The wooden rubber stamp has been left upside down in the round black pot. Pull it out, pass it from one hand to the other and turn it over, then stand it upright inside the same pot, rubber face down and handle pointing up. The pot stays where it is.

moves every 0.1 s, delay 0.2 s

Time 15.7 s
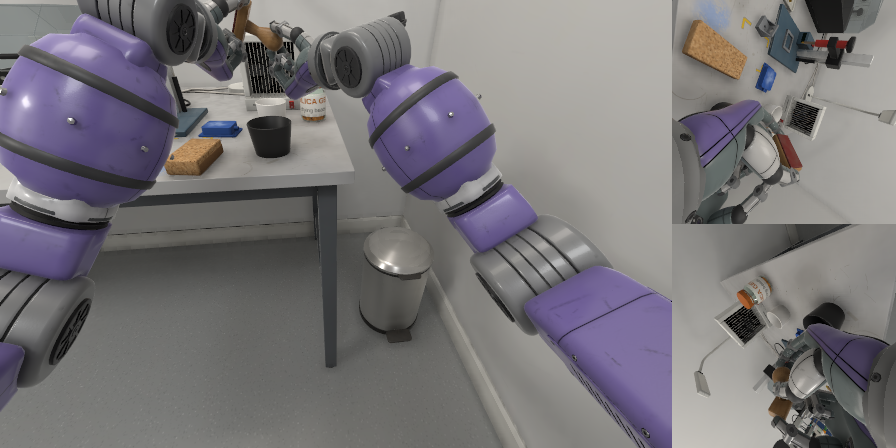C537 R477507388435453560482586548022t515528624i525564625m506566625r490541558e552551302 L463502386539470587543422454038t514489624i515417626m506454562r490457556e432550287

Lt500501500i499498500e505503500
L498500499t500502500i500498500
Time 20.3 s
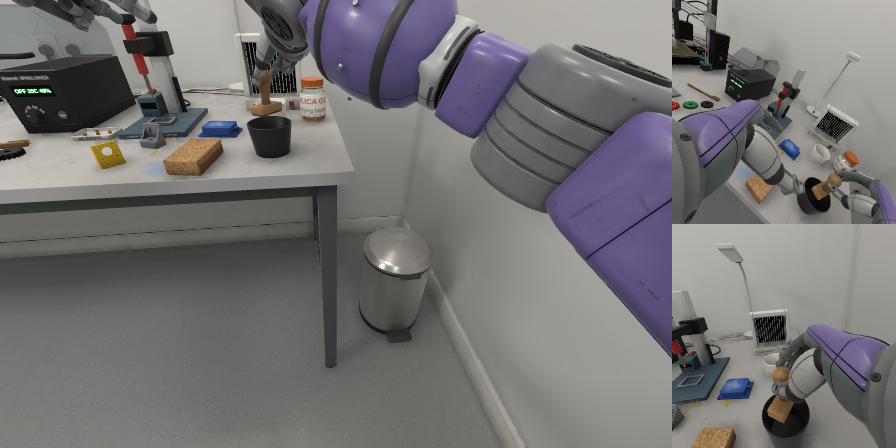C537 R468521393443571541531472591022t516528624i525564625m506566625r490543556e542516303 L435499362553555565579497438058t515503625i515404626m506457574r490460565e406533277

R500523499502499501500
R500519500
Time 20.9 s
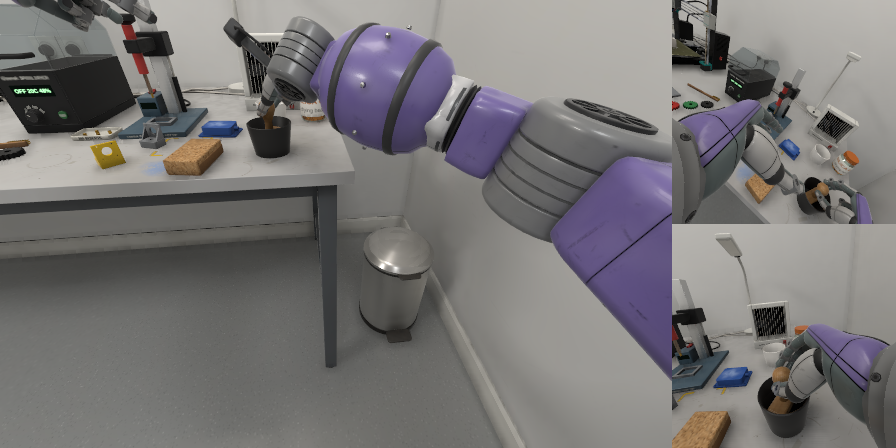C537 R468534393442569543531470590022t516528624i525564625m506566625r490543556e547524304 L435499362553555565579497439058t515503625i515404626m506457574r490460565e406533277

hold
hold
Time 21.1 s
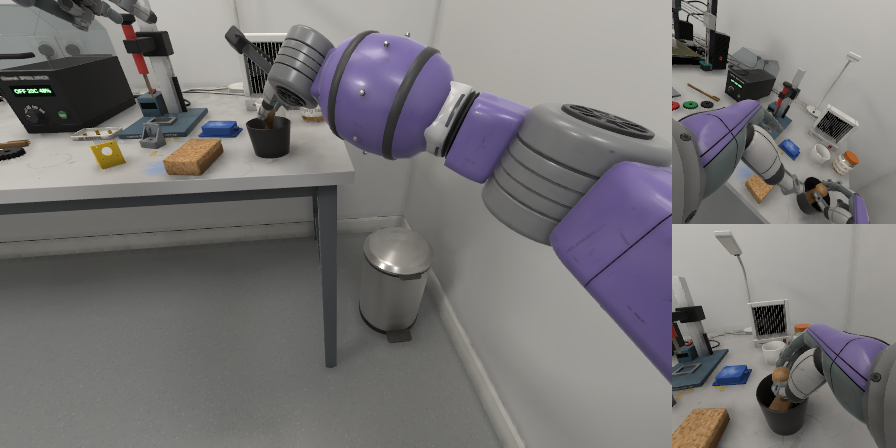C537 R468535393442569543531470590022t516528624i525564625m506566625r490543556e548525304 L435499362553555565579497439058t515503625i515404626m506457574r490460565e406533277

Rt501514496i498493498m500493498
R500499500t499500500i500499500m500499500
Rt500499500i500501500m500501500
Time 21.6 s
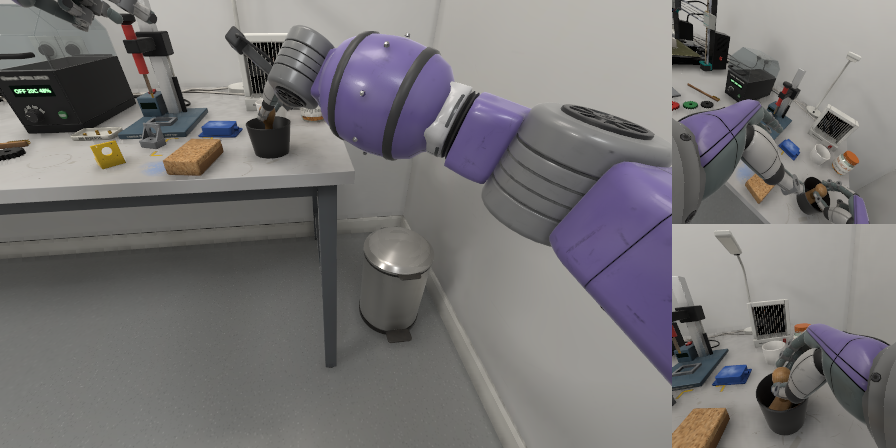C537 R468535393442569543531470590025t515526624i525565625m506567625r490543556e548525304 L435499362553555565579497439058t515503625i515404626m506457574r490460565e406533277

R501495500t501498500i500503500m500503500
R507486495t500492500i500508500m500508500r500499504
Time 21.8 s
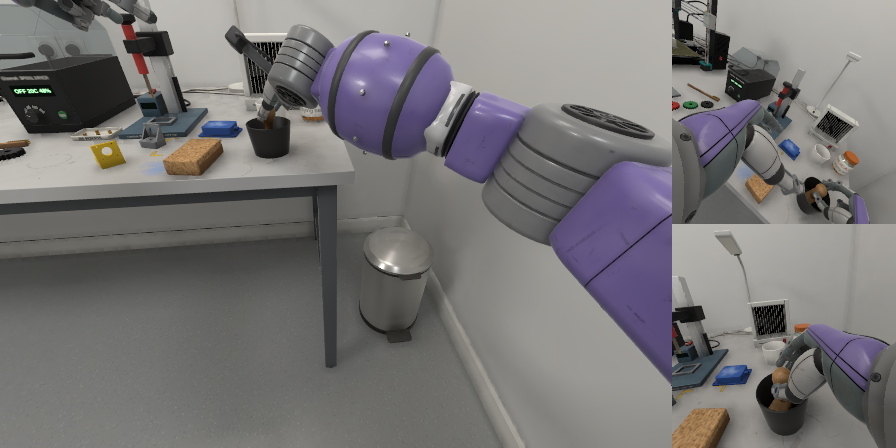C537 R468535393442569543531470590027t515525624i525566625m506568626r490543556e548525304 L435499362553555565579497439058t515503625i515404626m506457574r490460565e406533277

R513475491t499489500i499512500m500510500r500498506
R518466487r500497507
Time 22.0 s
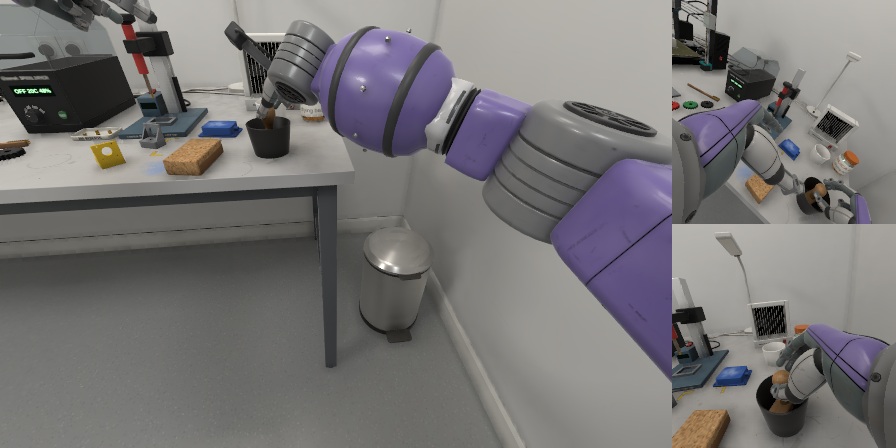C537 R469533393442569543531470590030t516524624i525568625m506570626r490543556e548524304 L435499362553555565579497439058t515503625i515404626m506457574r490460565e406533277

R519462485500500500500r500499505
R519461485t500499500r500500504
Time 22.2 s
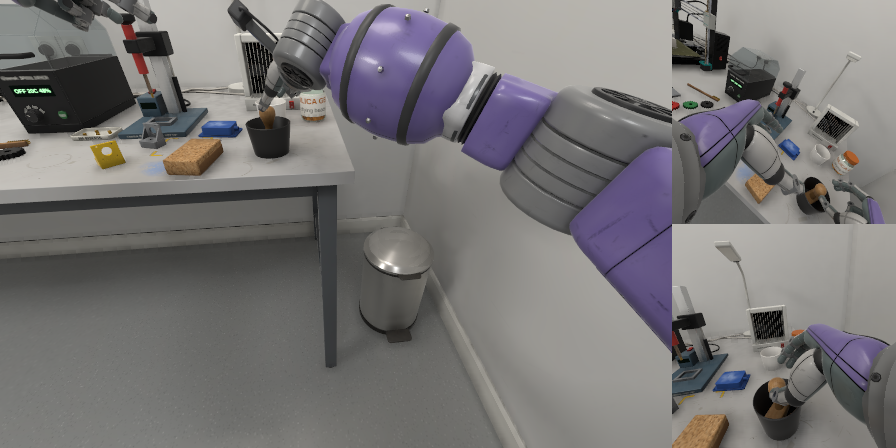C537 R472527390442568544531469590045t515517624i524576625m506577626r490541560e551522304 L435499362553555565579497438058t515503625i515404626m506457574r490460565e406533277

R520462486
R516468488r500500502
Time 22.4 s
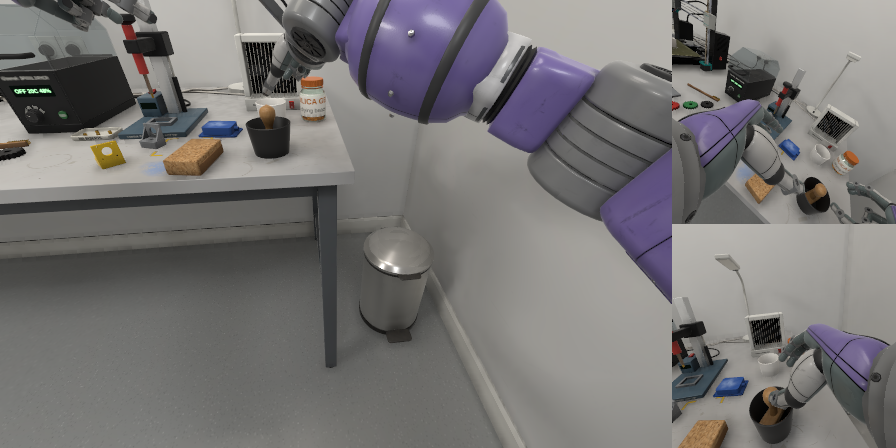C537 R476518387442568544531469590050t515514624i524579625m506579626r490540564e556518304 L435499362553555565579497438058t515503625i515404626m506457574r490460565e406533277

R512475490
R507485494
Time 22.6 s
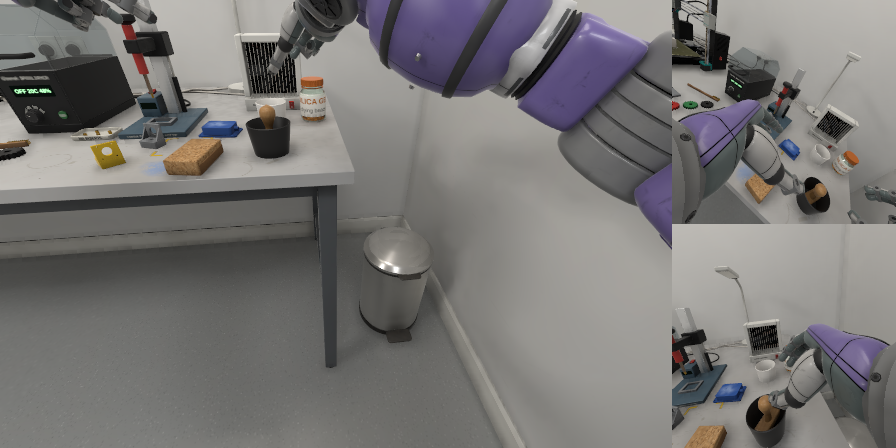C537 R480510384442568544531469590050t515514624i524579625m506579626r490541565e560514303 L435499362553555565579497438058t515503625i515404626m506457574r490460565e406533277

hold
hold
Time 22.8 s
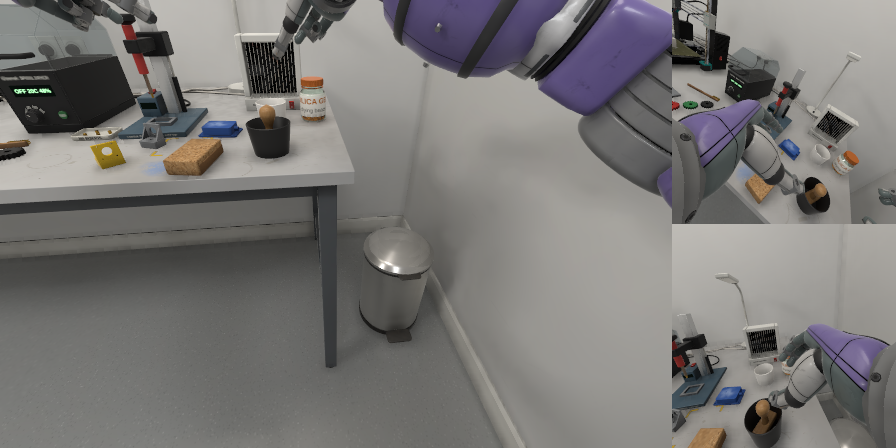C537 R483506382442568544531469590050t515514624i524579625m506579626r490540566e562511302 L435499362553555565579497438058t515503625i515404626m506457574r490460565e406533277

hold
hold
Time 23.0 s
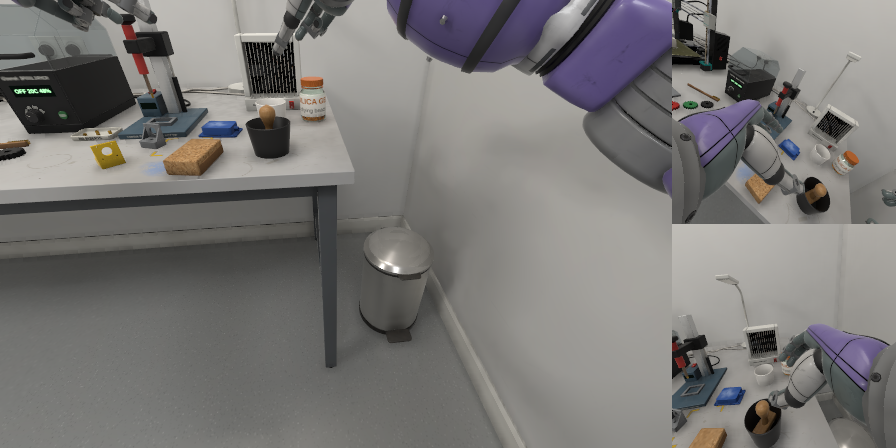C537 R483505382442568544531469590050t515514624i524579625m506579626r490540566e562511301 L435499362553555565579497438058t515503625i515404626m506457574r490460565e406533277

hold
hold
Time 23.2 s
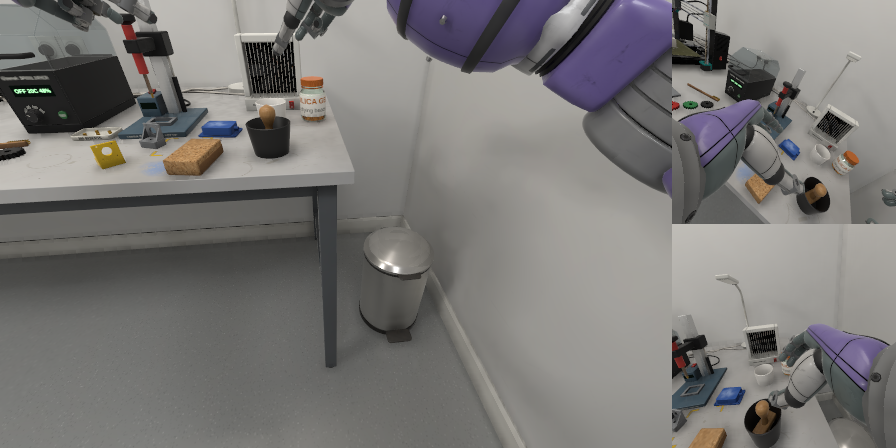C537 R483505382442568544531469590050t515514624i524579625m506579626r490540566e562511301 L435499362553555565579497438058t515503625i515404626m506457574r490460565e406533277

hold
hold
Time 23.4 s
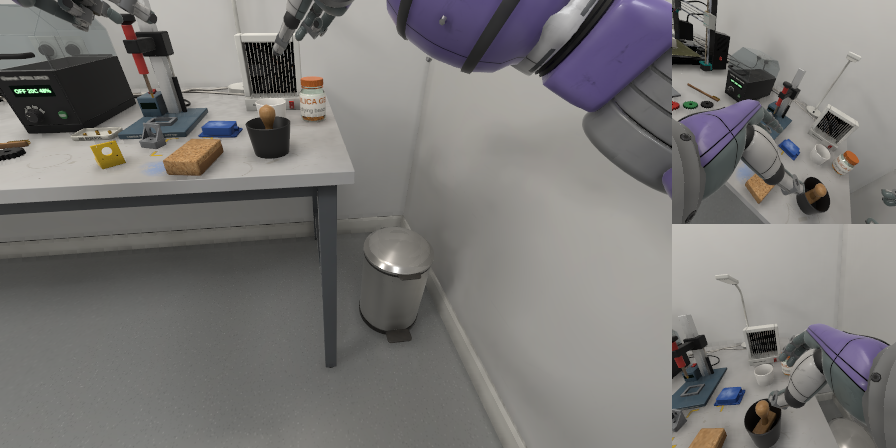C537 R483505382442568544531469590050t515514624i524579625m506579626r490540566e562511301 L435499362553555565579497438058t515503625i515404626m506457574r490460565e406533277

hold
hold
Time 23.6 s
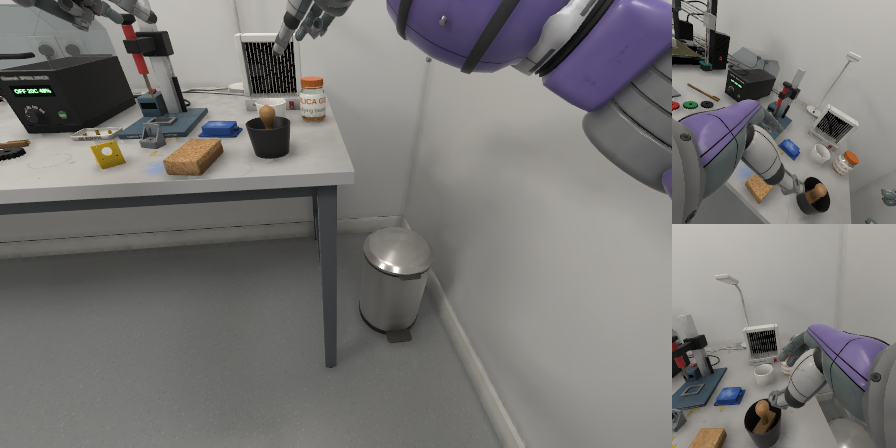C537 R483505382442568544531469590050t515514624i524579625m506579626r490540566e562511301 L435499362553555565579497438058t515503625i515404626m506457574r490460565e406533277

done
